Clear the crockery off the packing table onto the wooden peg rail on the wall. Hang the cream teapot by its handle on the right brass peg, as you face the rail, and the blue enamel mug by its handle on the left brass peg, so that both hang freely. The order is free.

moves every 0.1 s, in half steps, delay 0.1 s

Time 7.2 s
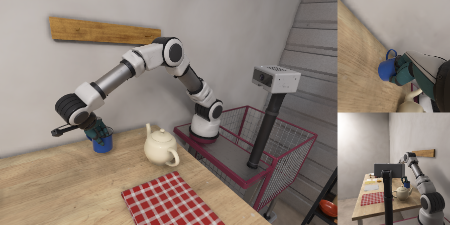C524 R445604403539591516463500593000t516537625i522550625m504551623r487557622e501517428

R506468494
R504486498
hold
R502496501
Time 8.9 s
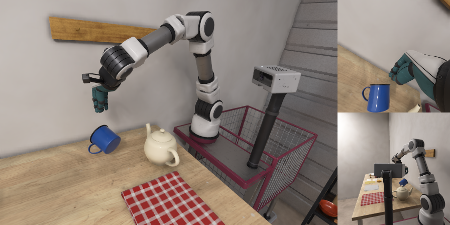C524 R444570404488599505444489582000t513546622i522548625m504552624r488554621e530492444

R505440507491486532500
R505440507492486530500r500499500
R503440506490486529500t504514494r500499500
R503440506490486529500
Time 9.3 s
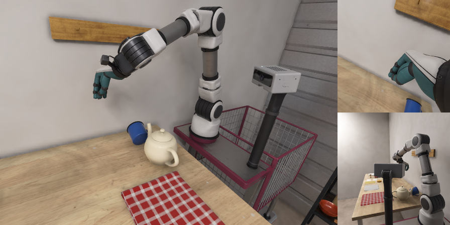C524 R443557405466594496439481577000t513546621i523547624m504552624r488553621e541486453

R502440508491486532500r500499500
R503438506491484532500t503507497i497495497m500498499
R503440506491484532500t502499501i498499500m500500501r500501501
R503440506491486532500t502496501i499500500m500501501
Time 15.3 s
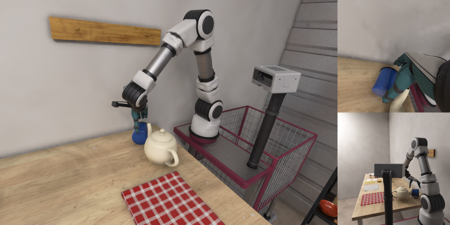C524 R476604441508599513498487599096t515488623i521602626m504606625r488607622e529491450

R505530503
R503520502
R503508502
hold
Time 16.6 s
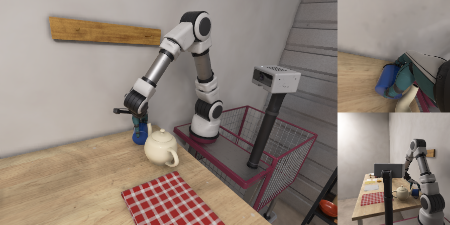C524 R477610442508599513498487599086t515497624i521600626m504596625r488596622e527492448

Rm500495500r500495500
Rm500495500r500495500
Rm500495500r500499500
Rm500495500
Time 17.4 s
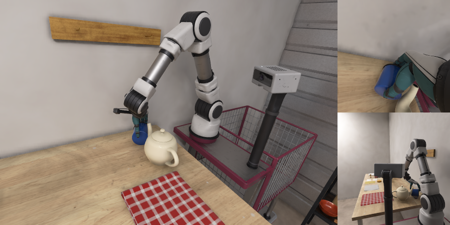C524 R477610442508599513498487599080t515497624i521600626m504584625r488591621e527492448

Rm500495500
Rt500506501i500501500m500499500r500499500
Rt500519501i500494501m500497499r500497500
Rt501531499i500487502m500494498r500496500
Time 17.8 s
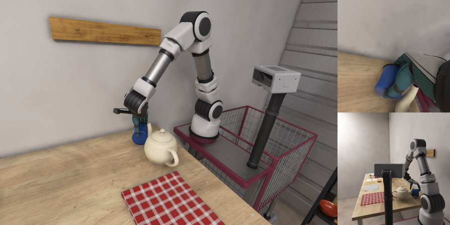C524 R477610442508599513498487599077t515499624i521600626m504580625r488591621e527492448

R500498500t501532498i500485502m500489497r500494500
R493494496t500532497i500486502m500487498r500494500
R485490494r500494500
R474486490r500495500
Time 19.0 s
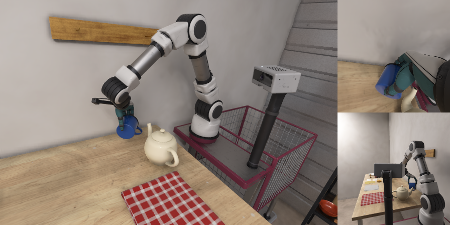C524 R460596432508599513498487599068t516502625i521594627m503577624r488585622e523495445

R498492496
hold
hold
R502486492504492498500
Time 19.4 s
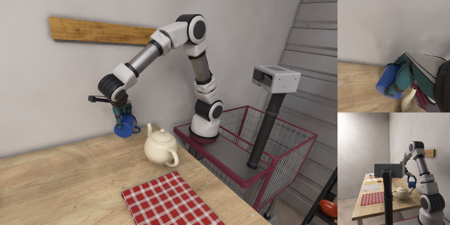C524 R459595430508599513498487599068t516503625i521594627m504577625r488585622e522495444

R499476486509486496500
R497464477516480493500
R495456472519474490500
R496450467522470490500
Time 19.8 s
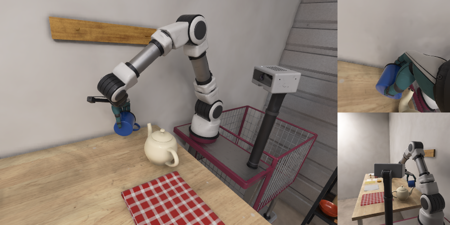C524 R458589427510597522486479597068t516503625i521594627m504577625r488585622e523496441

R496452470522470490500
R496452470521470491500t498533497i500489502r500497500
R496452470521470491500
R496454470521470491500e500506488
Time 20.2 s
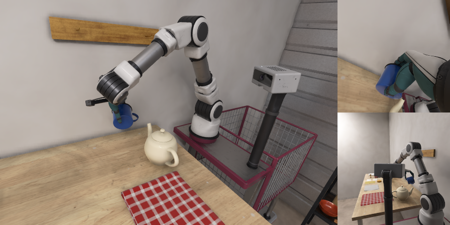C524 R456580422510592538465468588069t515502625i521595627m504577625r488585622e524497438

R496454470522472490500
R495454472522472490500
R496454470521470491500
R496452470521470491500t501533497i499486502
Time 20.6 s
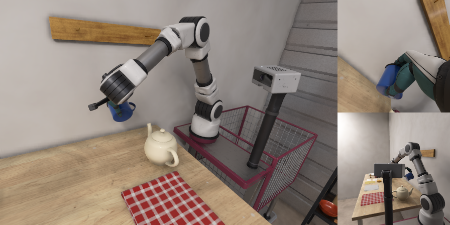C524 R455569415506583556442457570070t514502625i521596627m504578625r488585622e525497435

R498454471521472491500
R497456473524474491500
R495456476526474492500
R492460482526478492500
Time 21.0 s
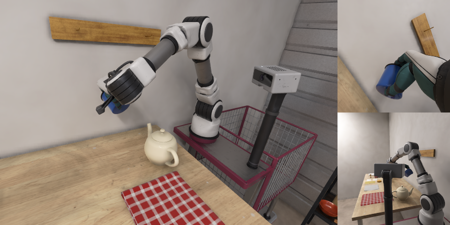C524 R453561410500573568428452551069t515502625i520596627m504577625r488585622e527497434

R491460483528480491500
R487464486530482492500
R488466489531482495500
R487466490533484496500
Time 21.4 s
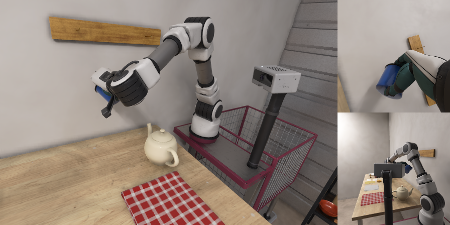C524 R450552407492558581419449529069t515502625i520596627m504577625r488585622e528498432

R485468494535486495500
R484470495537488496500m500492499r499498500
R484470495537488496500
R484470495535488495500
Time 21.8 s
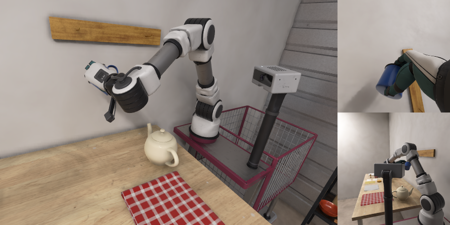C524 R446545405485536592415448506069t515502625i520596627m504577625r488585622e528499430

R485470498534488497500
R485470498534488497500
R483470497537488496500
R485470498537488496500
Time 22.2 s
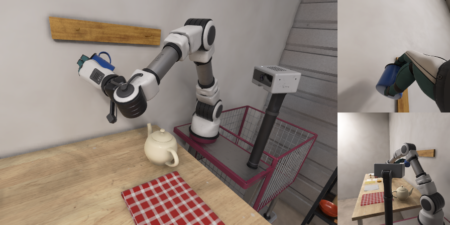C524 R442537404476508597413453482069t515502625i520596627m504577625r487585622e529499429

R485470498534488497500
R485468498535488495500
R485470498535488495500
R484468500537488496500
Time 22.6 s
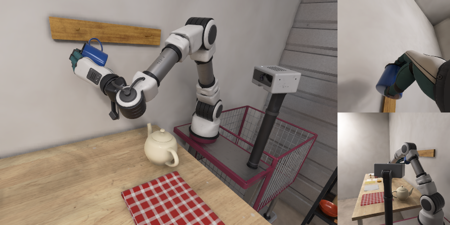C524 R437530404467483593414464463069t515502625i520596627m504577625r487585622e530497431

R486470501534488497500
R488474500527490497500
R493480500520492498500
hold
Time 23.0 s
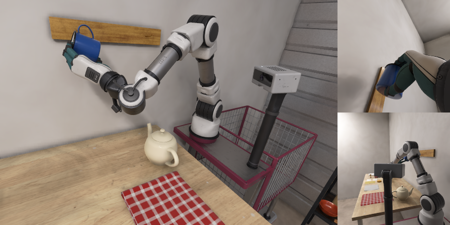C524 R434525403460465585417475451069t515502625i520596627m504577625r487585622e532495434

R502494501
R503496499500500500500i501488501r500498500
hold
R502496504
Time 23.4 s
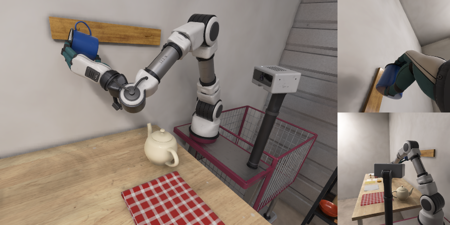C524 R433523403458462583417478448068t515503625i521594627m504577625r487585622e532495435

R497498510
R493498517497498498500r500496500
R487498527496496495500
R484498532494496494500
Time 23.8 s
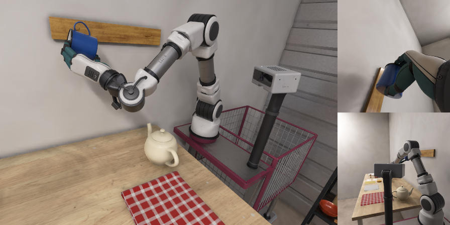C524 R431524406457464583418478448068t515503625i521593627m504577625r487585622e532494437

R482498531t499532496r500498500
R484500528
R485500526
R490500522
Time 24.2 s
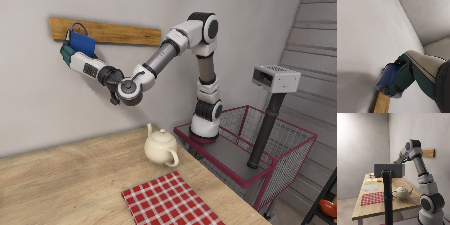C524 R427525412455466583418479447067t515503625i521594627m504578625r487585622e532493440

R493504517503500502500
R494508510505500503500
R496512507507500504500
R497514505508500507500
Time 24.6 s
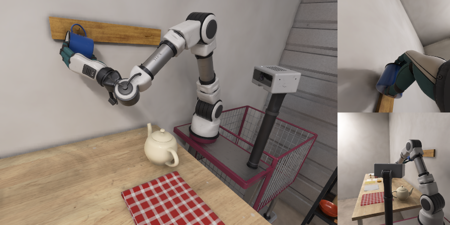C524 R425526415456463582418479446067t515503625i521594627m504578625r487585622e530494439

R501510503506500506500
R502506501505500503500t499524499i499492502m501494500
R502502501t500508500i500497500m500498500r500499500
Rt500499500i500500501m500501500r500501500
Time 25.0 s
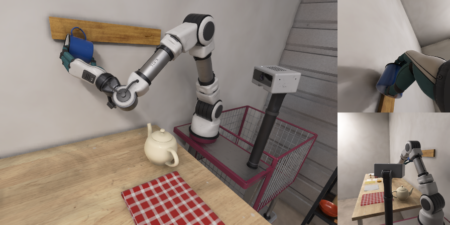C524 R424529416457459580419478445068t515503625i521595627m504578625r487585622e529495438

Rt500497500i500502500m500503500r500504500
Rt500496500i500504499m500505499r500506500
Rt500488498i500506498m500529499r500517500
Rt500486497i500508498m500525500
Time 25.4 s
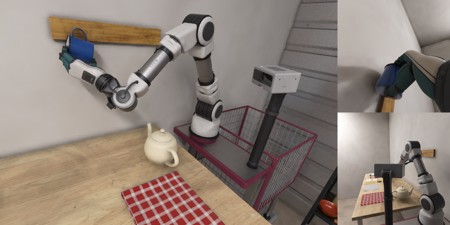C524 R424529416457458580419479446078t515497624i521598627m504583625r487590622e528495437

Rt500490498i500509497
Rt500498500i500505498r500506500
hold
Rr500503500
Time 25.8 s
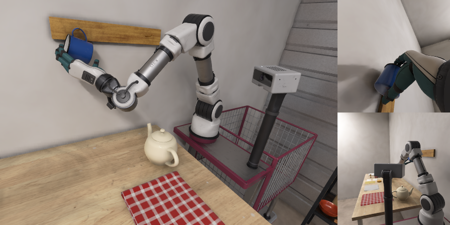C524 R424529416457459580419479446096t515485622i521606624m504606625r487604622e528495438

hold
hold
hold
hold
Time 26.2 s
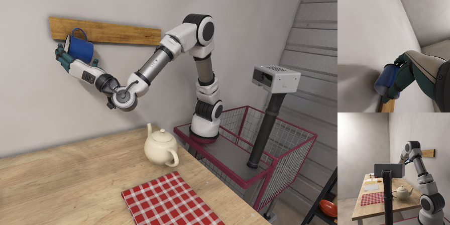C524 R424529416457459580419479446096t515487623i521605624m504606625r487607622e528495438

hold
hold
R508502491
R515508478t500501500
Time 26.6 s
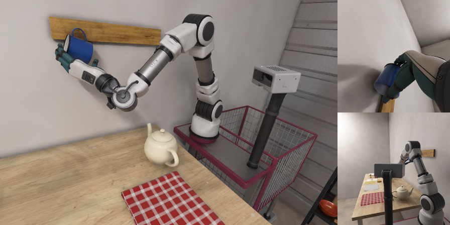C524 R424529416457459580419479446096t515487623i521605624m504606625r487607622e528495438

R526516462e492512482
R535520451t500503501i500497501m500497500r500496500
R545524443
R553524440498500499500t500508501i500492501m500495500r500496500
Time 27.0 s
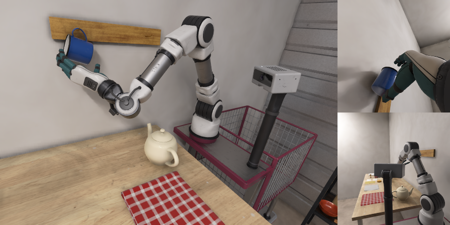C524 R429533408457459580419479445096t515489623i521605624m504605625r487606622e528497434

R562522448492502498500m500495500r500496500
R563522462487504495500t500505500i500494500m500495500r500491500
R563522479480504491500t500504500i500495500m500495500r500496500
R561522491473506487500t500505500i500494500m500495500r500492500
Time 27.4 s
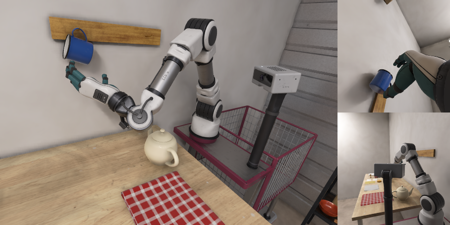C524 R441539398457464583418478448086t515497624i521596625m504599625r487598622e530499428

R557520501469506487500t500505500i500494500m500495500r500496500
R557522505465506485500t500505500i500494500m500490500r500491500
R559522506463506484500t500505500i500494500m500495500r500496500
R557524505465508485500t500510500i500494500m500491500r500491500
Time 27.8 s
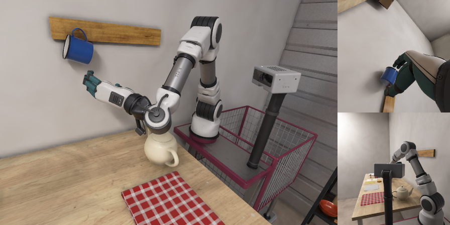C524 R453545397458488590414476456073t515502624i521589625m504591625r487590622e535496430

R556524507465508485500t500505500i500495500m500495500r500496500
R556524507466506483500t500509500i500495500m500495500r500496500
R553520508466506483500t500504500i500495500m500495500r500495500
R555522509465508485500t500504500i500495500m500495500
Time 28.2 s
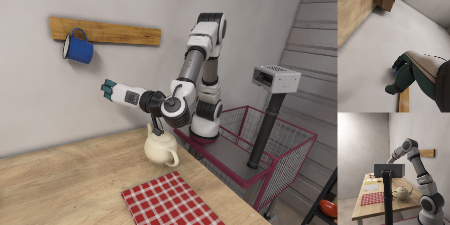C524 R465552398462516591409477466057t515511624i521582625m504583625r487583622e540493434

R555522509465506485500t500503500i500496500m500495500r500495500
R555522509466506483500t500499500i501500500m500499500
R555522509466506483500t500507500i500496500m500498500
R553524508466508483500t500503500i500499500m500498500
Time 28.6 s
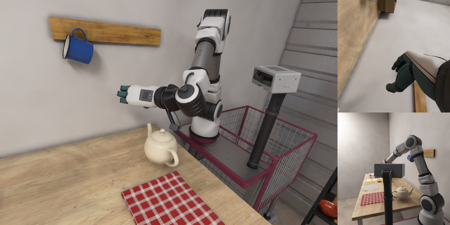C524 R479560400471546584404482477048t515514624i521577625m504578625r487577622e546488443

R554524510465508485500t500510499i500494500m500497500
R554524510465506485500t499499500i500501500m500499500
R554524510466506483500
R554524510466506483500
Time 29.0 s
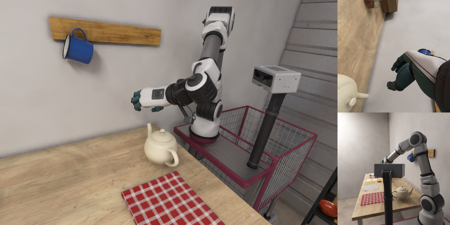C524 R489566401480567572402487485038t515521624i521573625m504576625r487577622e551485450

R554524510467506486500
R551524511468506484500
R543520509473506487500
R531512506480504491500
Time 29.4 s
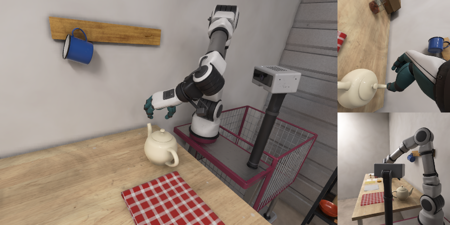C524 R502573403494586551400497492043t515518624i521576625m504576625r487577622e559482462

R517504503490502494500
hold
hold
R501510505t500502500r500499500
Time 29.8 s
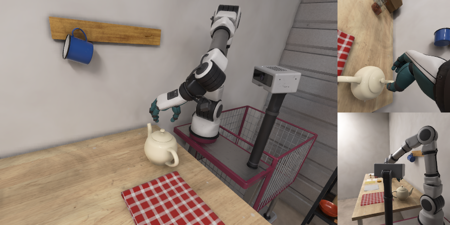C524 R505575403497589546400500493043t515517624i521576625m504576625r487577622e561482464

R503526511t500501500r500498500
R503542515t501506499i500497500m500499500
R501550519t500502500m500497500r500497499
R500548521t500504500m500499500
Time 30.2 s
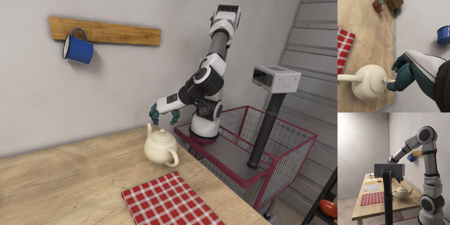C524 R505580405497589546400500493041t515520624i521575625m504576625r487576622e560482463

R502538517t500500501i500498500m500497500r500498500
R504528514t500504500i500498500m500499500
R503518511t500500499i501500500m499500500
Rt500499500i500500501m500499500
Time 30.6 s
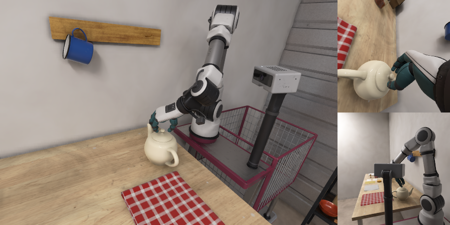C524 R505589409497589546400501494035t515522625i521572625m504573625r487573622e558482460

R501500503i500501500
Ri500499500
Rt500505500i500493500m500495500r500495500
Ri500495500
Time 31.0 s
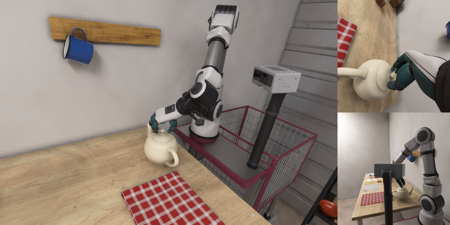C524 R505591410497589546400500493035t515522625i521572626m504572625r487573622e558482460

Rt500505500i500494500m500495500r500494500
Rt500505500i500493500m500495500r500494500
Rt500504500m500495500r500494500
Rt500505500i500493500m500495500r500494500
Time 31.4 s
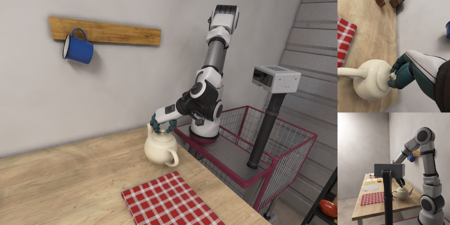C524 R505591410497589546400500493023t515528625i521565626m504566625r487566622e558482460

Rt500505500i500492499m500495500r500494500
Rt499500500i500491499m500495500r500494500
Ri500497499m500495500r500494500
Rt500500499m500495500r500494500
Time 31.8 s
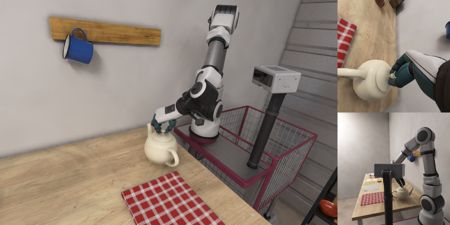C524 R504590409497589546400500493015t515530625i521561627m504560625r487558622e558482460

Rm500497500r500495500
Rt501509498i499492498m500499499
Rt501514497i499489497m500499498
Rt501518495i499487496m500497498
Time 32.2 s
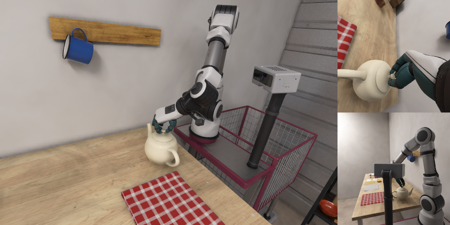C524 R504590409497589546400500493014t515529625i521560626m504557626r487552622e558482460

R503494499
R503484499
R502472501t502515496m501495498
R502460501t502511497i499490497m501497498
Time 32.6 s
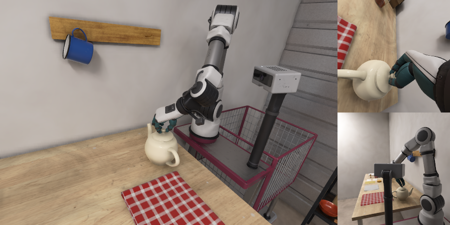C524 R505589409497589546400500494012t514531624i521559626m504558625r487551622e559482462

R503458499
R502464501t502513496i499489496m500496498
R502476501t502514496
Rt503516496i499488496
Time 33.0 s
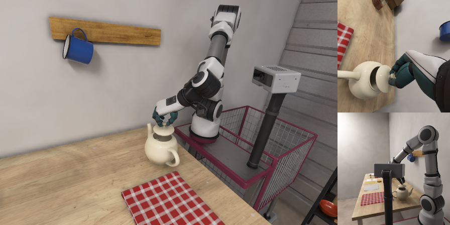C524 R505582410497589546400500493013t514531624i521559627m504558625r487551622e561481465

hold
hold
hold
R487498486
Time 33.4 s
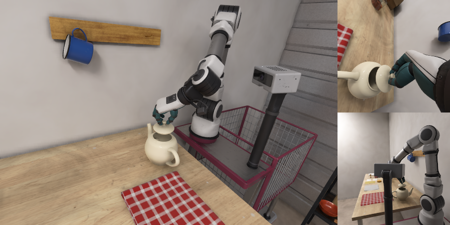C524 R505581410497589546400500493012t515531625i521559627m504557625r487551622e562481466

R471502470
R453506453
R440508440
R434510434
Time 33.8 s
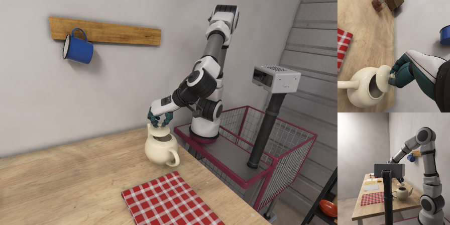C524 R499581403498589546400501493012t515531625i521559627m504557625r487551622e557482460

R436512438
R446526446
R461544459
R480566479
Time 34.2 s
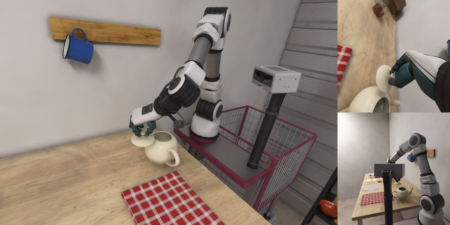C524 R485586390498589546400501494012t515531625i521559627m504557625r487551622e545487446

R493582492e461526459
R501586498
R502584501t501513496
R502574501t502514496
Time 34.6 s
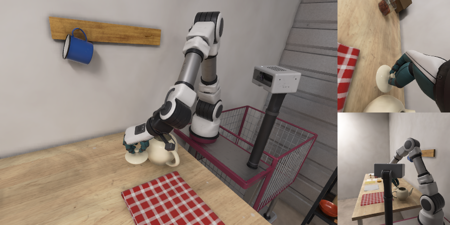C524 R482603387498589546400501494012t515531625i521559627m504557625r487551622e536493436

R502558501t502515495i499487495
R503538499t502513496i499488496m500497499
R504520500t501511497i500491497
R502508501t501504499i500497499m500499499
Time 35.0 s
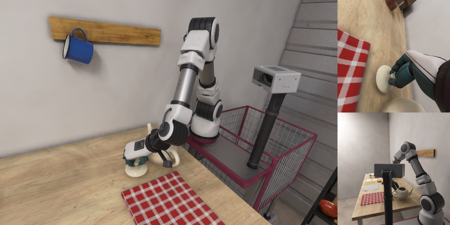C524 R482617387497589546400500494013t514530625i521559626m504557625r487551622e532498428

Rt500499500i500501500m500501500r500501500
Rt500498500i500504500m500504500r500504500
Rt500497500i500506500m500506500r500506500
Rt500491499i500515499m500511500r500519501
